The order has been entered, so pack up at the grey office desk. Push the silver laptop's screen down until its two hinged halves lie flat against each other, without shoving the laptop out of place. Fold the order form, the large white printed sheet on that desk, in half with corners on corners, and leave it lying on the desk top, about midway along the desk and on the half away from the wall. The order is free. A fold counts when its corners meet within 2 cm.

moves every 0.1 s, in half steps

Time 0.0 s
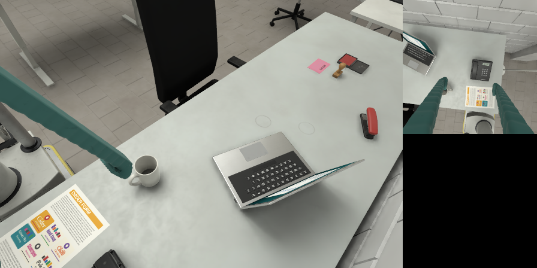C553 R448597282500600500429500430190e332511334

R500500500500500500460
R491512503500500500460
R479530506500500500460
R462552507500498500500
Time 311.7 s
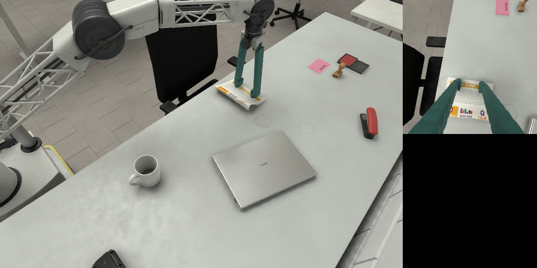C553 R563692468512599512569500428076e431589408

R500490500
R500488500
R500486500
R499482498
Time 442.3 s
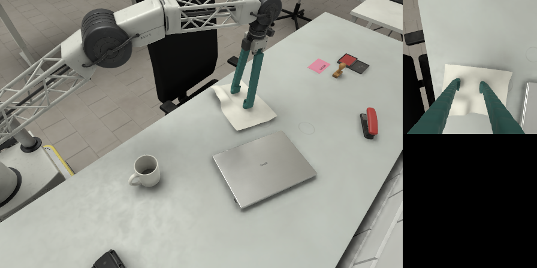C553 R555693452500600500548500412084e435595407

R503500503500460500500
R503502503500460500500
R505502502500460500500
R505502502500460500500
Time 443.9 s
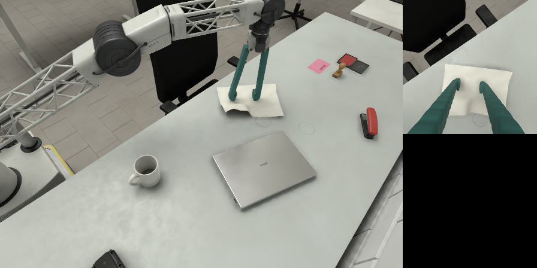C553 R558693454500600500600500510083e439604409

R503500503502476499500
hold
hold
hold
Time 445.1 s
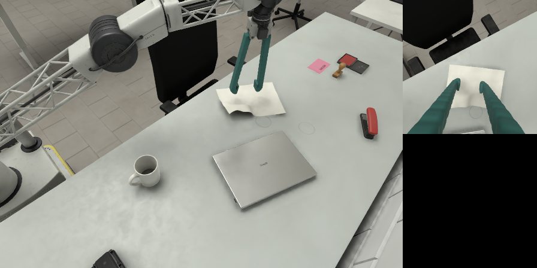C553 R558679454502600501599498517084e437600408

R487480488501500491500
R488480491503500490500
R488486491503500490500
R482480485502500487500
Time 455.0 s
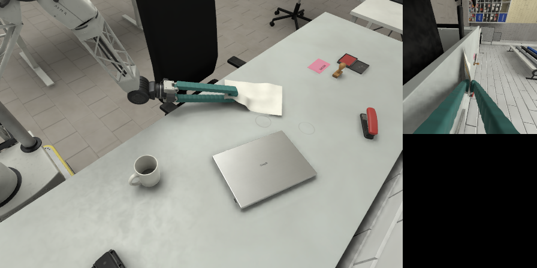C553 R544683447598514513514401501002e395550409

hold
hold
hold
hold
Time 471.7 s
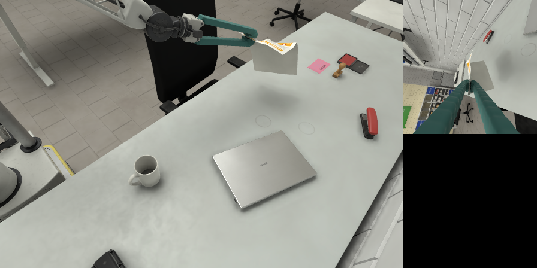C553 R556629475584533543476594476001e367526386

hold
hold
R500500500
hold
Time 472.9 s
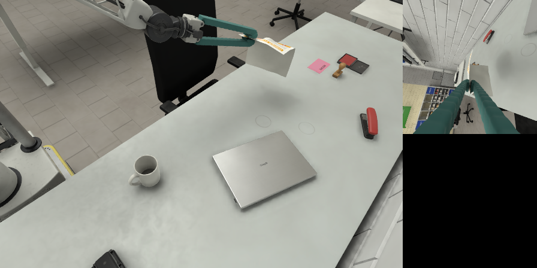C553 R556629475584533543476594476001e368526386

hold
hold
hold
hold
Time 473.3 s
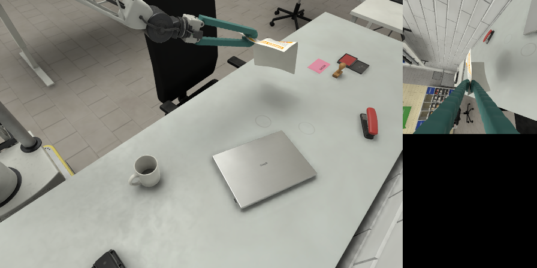C553 R557629475584533543475594477001e368526386

hold
hold
hold
hold
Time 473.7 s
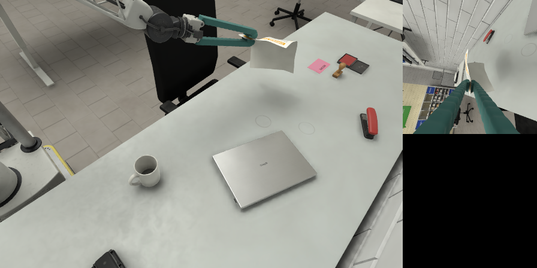C553 R557629475584532543476594476001e368526386

hold
hold
hold
hold
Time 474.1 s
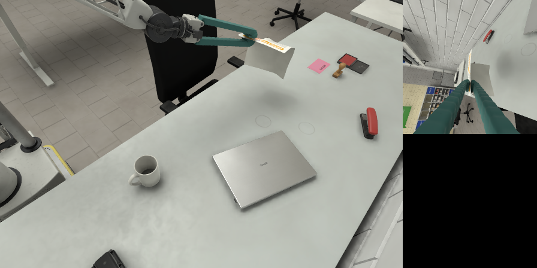C553 R556628475584532543476594477001e368526386

hold
hold
hold
hold
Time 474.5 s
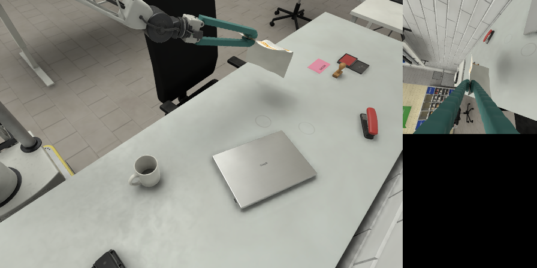C553 R556628475584532543476594476001e368526386

hold
hold
hold
hold
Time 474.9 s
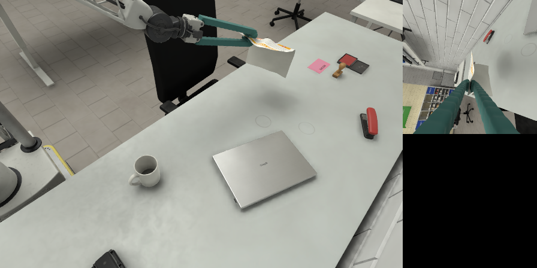C553 R556629475584532543476594477001e368526386

hold
hold
hold
hold
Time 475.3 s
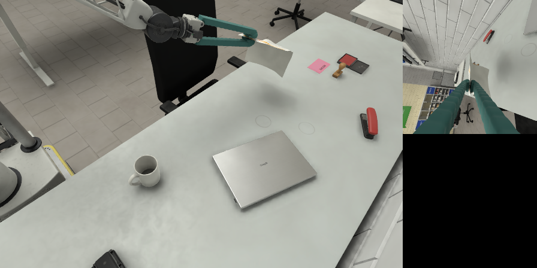C553 R556629475584532543476594476001e368526386

hold
hold
hold
hold
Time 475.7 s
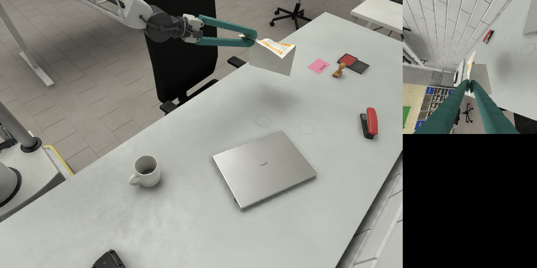C553 R556629475584533543475594476001e368526386

hold
hold
hold
hold
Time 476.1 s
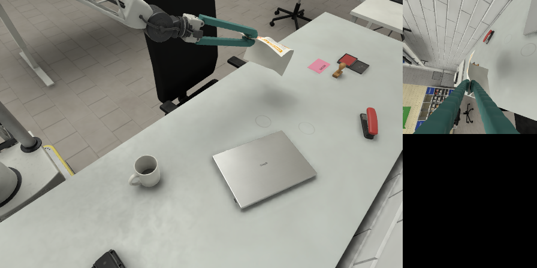C553 R557629475584533543475594476001e368526386

hold
hold
hold
hold
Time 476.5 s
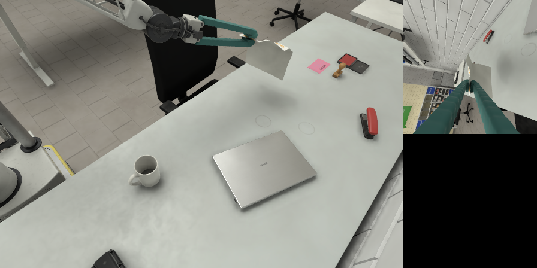C553 R556629475584533543476594477001e368526386

hold
R497498499
hold
hold
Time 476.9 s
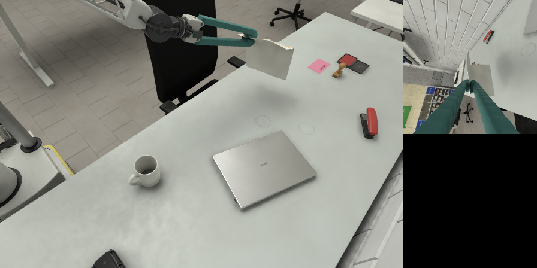C553 R556628475584532543476594477001e367526386

hold
hold
hold
hold
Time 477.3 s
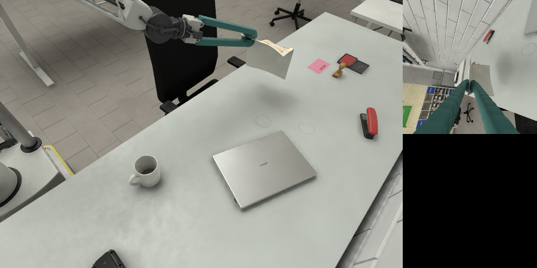C553 R556629475584532543476594476001e368526386

hold
hold
hold
hold
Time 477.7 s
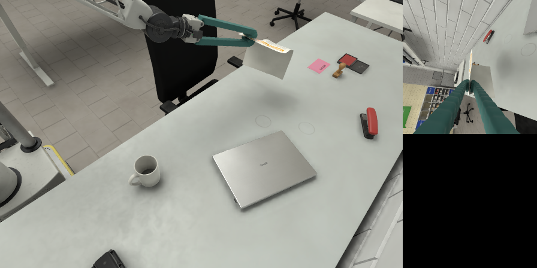C553 R556629475584532543476594476001e368526386

hold
hold
hold
hold
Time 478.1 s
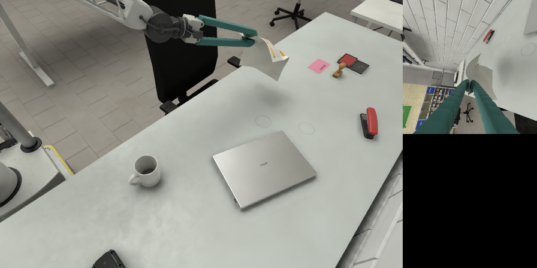C553 R556629475584533543476594476001e368526386

hold
hold
hold
hold
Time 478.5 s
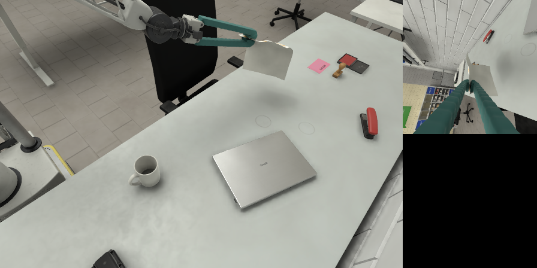C553 R556629475584532543476594477001e368526386

hold
hold
hold
hold
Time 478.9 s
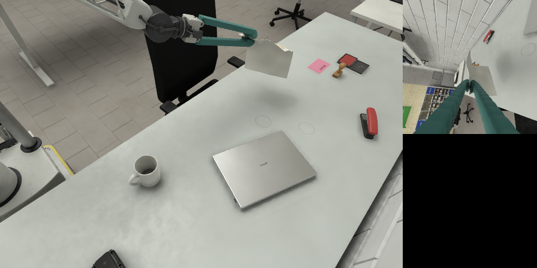C553 R556628475584533543476594476001e367526386

hold
hold
hold
hold
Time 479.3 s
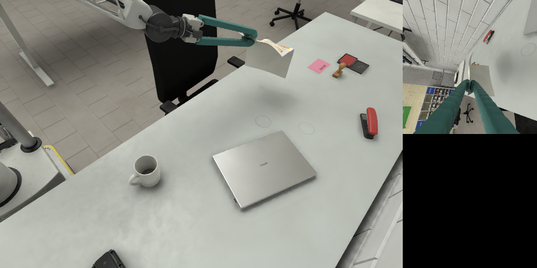C553 R556629475584532543476594477001e367526386

hold
hold
hold
hold
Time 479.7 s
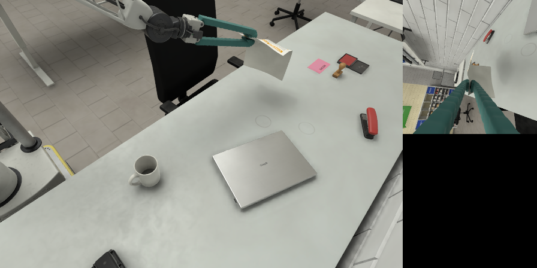C553 R556629475584532543476594476001e368526386

hold
R503500501
R515518512505500496500
R529536526511500490500
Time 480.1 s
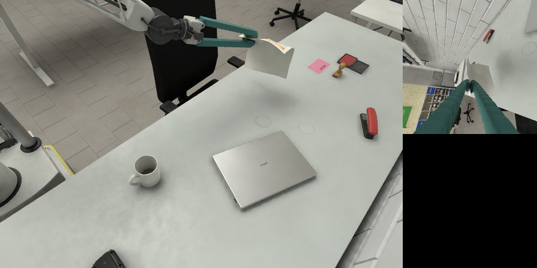C553 R558631477584531544476595478001e369527387

R538548535513500484500
R536548534515500484500
R529554528515500484500
R516556515513500484500
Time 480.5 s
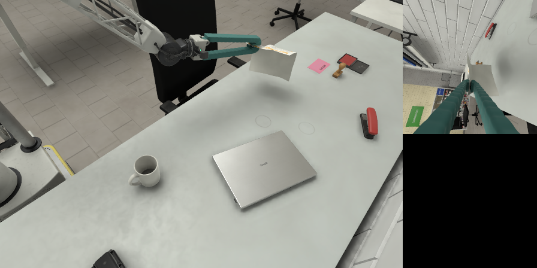C553 R565642483587519546486598487001e383537394

R489550487510500488500
R463540462
R449532448
R448532446
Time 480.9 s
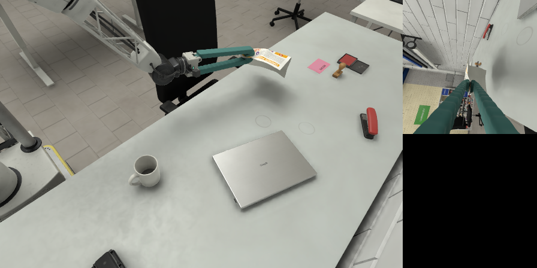C553 R559650477588513546490599491001e388540394

R448530446
R447532449
R449534448497500503500
R448534446
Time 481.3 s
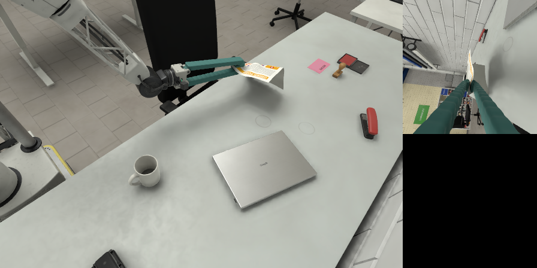C553 R547658465588514546489599490001e386538390

R449536448497500503500
R450540450497500503500
R452540450497500503500
R450540450497500503500
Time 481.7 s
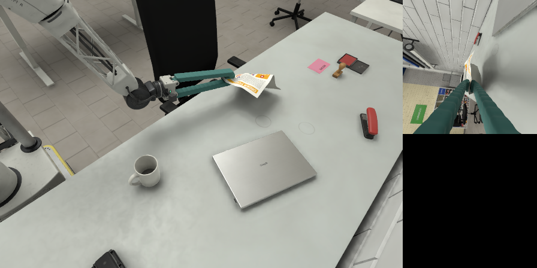C553 R536666454587517546488598488001e385536386

R452546451497500503500
R454546455498500505500
R459546458497500503500
R463546462495500504500
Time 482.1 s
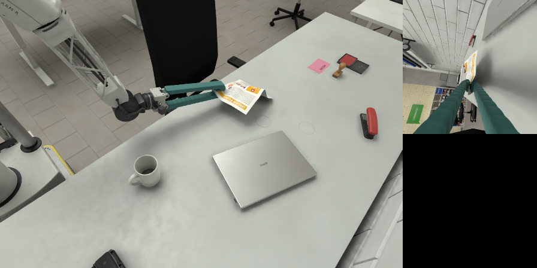C553 R527675445587520546485598486001e387536382

R469546469494500507500
R473546472494500507500
R476542475494500507500
R480538480494500507500
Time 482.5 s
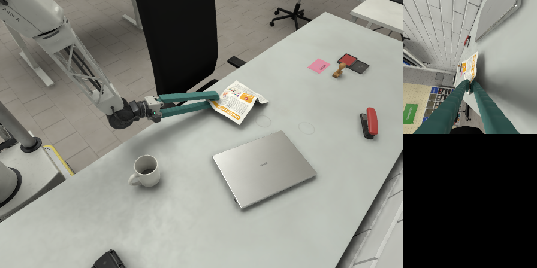C553 R521684440586524545482597482001e389537380

R487522488
hold
hold
hold
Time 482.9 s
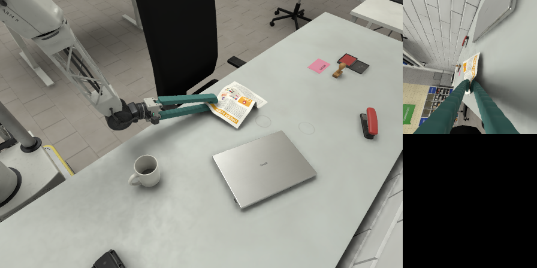C553 R520686439586526545480596481001e389537380

hold
hold
hold
hold
hold
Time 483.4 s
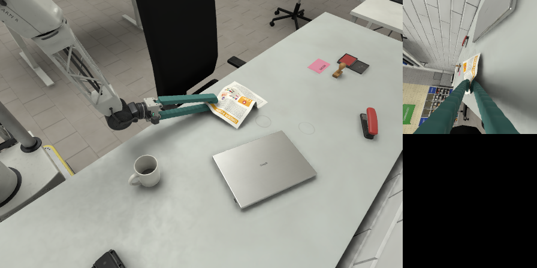C553 R520686439586526545480596481001e389537380

R503494501502502510518
R507488502502504518540
R510482503499508526540
R511486502494510530540
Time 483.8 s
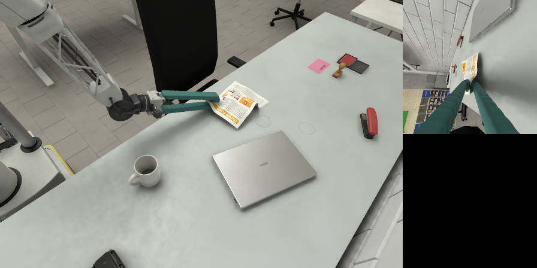C553 R522684439583536542468593483003e381532379

R511484502488512532540
R511490500485512535540
R501494502483510536540
R494498496485508535538
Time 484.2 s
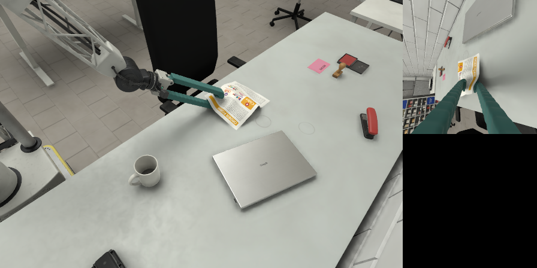C553 R524683440575558532446581478036e367524378

R490500497488504526500
R492500496494502517500
R495502498495502510500
R497500492495502508500
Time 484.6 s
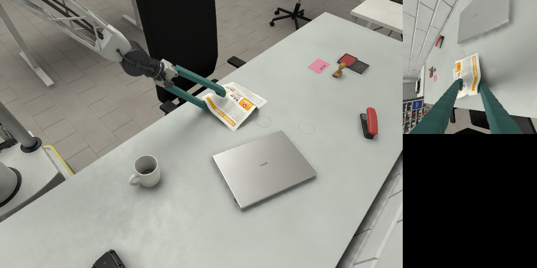C553 R522683439568568527437574475060e363522378

R502500487495504508500
R502500482495504508500
R499500492495502508500
R491500503497500510500
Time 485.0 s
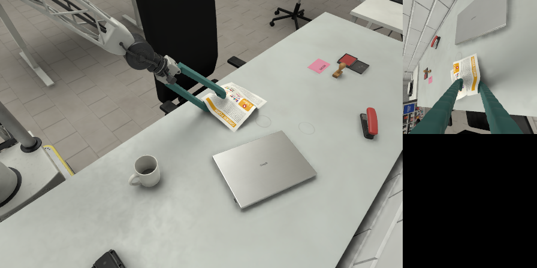C553 R522683437564573524432569474060e363522378

R483500506498498513500
R475502494494498519500
R469504486492498524500
R474490486489500529500
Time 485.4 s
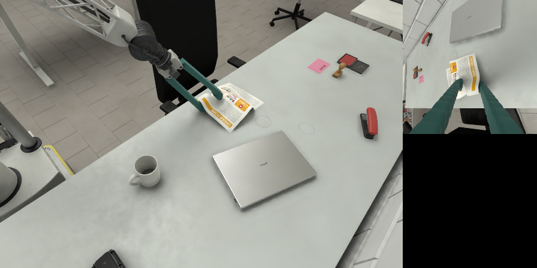C553 R517684436554582521424558471060e362522378

R483474487488500532500
R496456495486500537500
R509444501486500537500
R522446507485498535500
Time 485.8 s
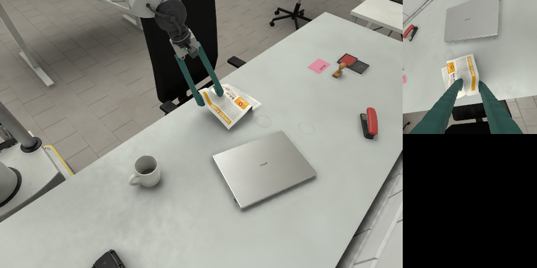C553 R516676435535593514413538467060e369526380

R531450510485494533500
R539464513486490531500
R544474516488488526500
R547480517489486521500
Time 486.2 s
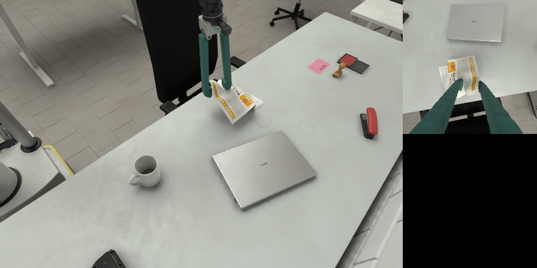C553 R524666438512599505410513458060e390540388

R549488516490482519500
R550496516493478515500
R552502513493472511500
R552506513496468506500
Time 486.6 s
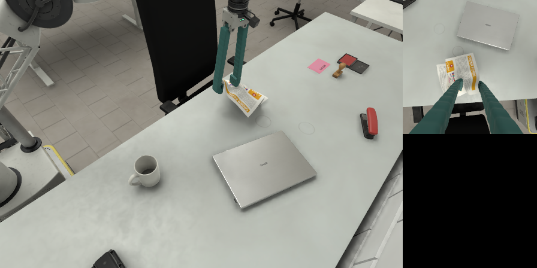C553 R533665441501600501417502445060e410559396

R547512513497466503500
R543512508500466500500
R534514507499472498500
R525510504499480498500
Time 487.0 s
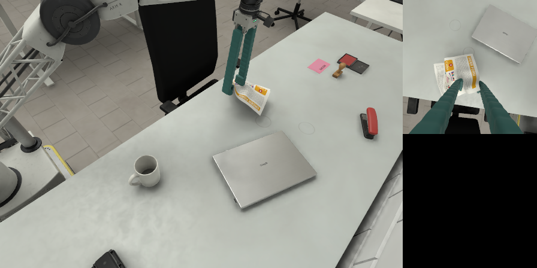C553 R542667443500600500433500426060e421572399

R514506503
R506502500500496500500
hold
hold
hold
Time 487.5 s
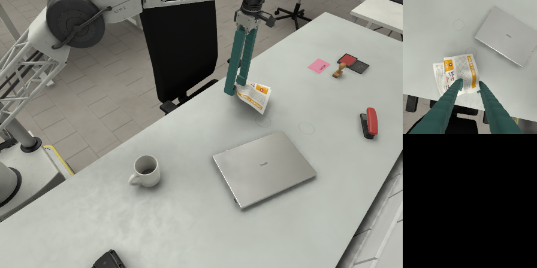C553 R543668444499600500435500424060e423574400

hold
R490514495
R479530490
R472538489
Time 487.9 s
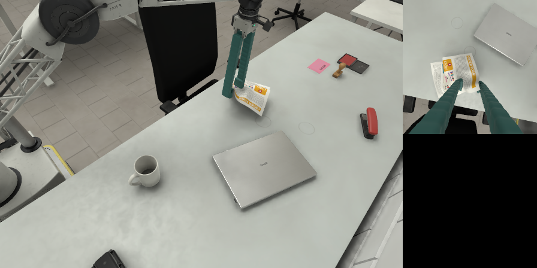C553 R540672443499600500435500424060e421571399

R471540489
R471538489
R470536488500500500536
R465534485
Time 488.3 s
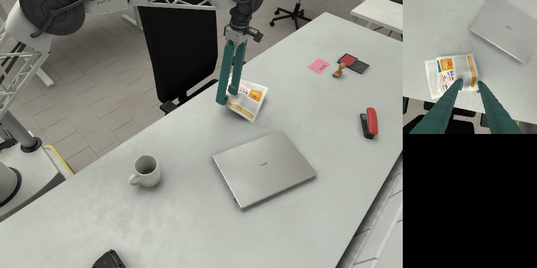C553 R535679441499600500435500424060e415564397

R456528484
R448518481
R445510478
R462504484
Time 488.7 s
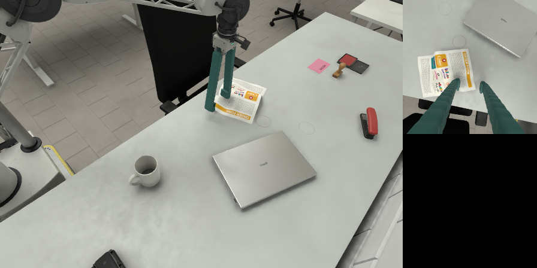C553 R524684436500600500435500424090e407555394

R485500495500500500500
hold
hold
hold
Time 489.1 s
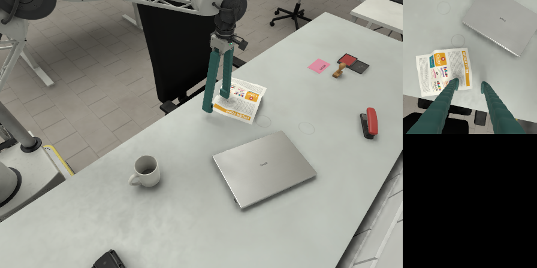C553 R524684436500600500435500424096e405553393

hold
R500488500500490500464
R503478501500480500500
R505468502500470500500
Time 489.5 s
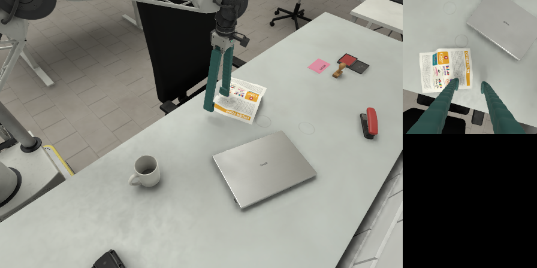C553 R524682436500600500441500420096e405553393

R508468504500464500500
R508472505500462500500
R508480505500462500500
R511486507500462500500
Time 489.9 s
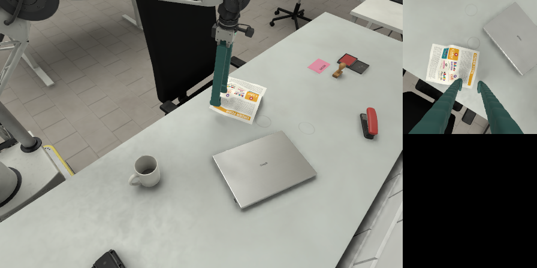C553 R526677438500600500464500407066e406554394

R511488507500462500500
R511492507500462500500
R511494507500460500500
R511496507500460500500
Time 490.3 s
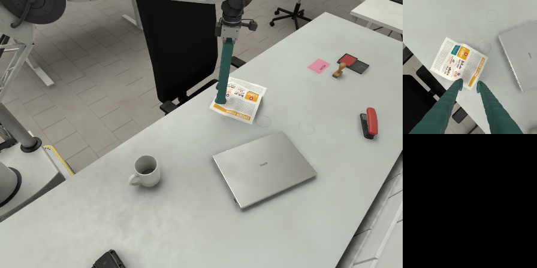C553 R528675439500600500495500400060e408556395

R511496507500462500500
R511496507500462500500
R514498508500462500500
R514498508500462500500
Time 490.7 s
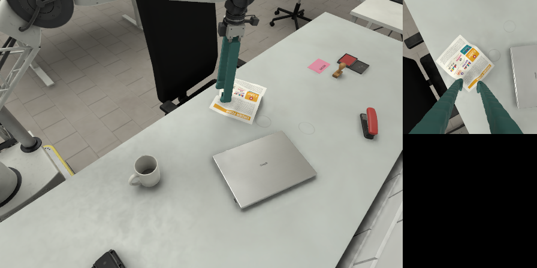C553 R531674441499600500523500403060e411559396

R512498509500462500500
R512496509502462499500
R511496507501462497500
R513496506499462498500
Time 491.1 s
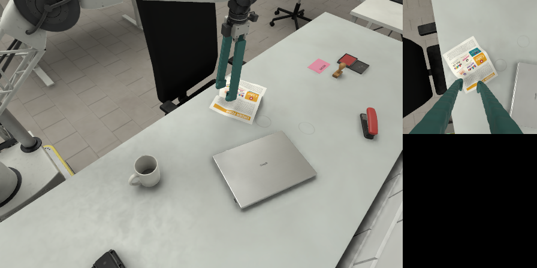C553 R533674442500600500546501411060e413562397

R512496509500462500500
R512500509500460500500
R511498507500460500500
R511498507500462500500
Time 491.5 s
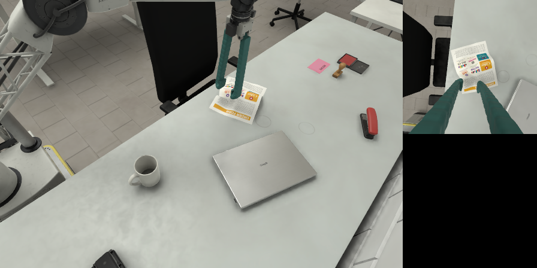C553 R536673444500600500569500428060e416565399

R511500507500466500500
R506498504502478499500
hold
R500498500500498500500
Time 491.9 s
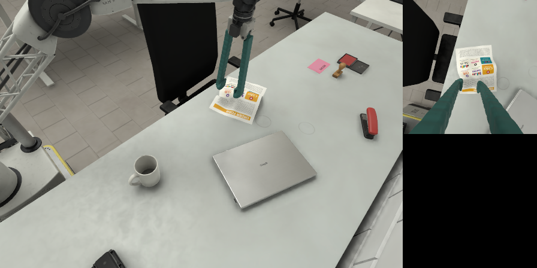C553 R537673445500600501580501440060e417567399

R500498500
hold
hold
R503500503499484498500
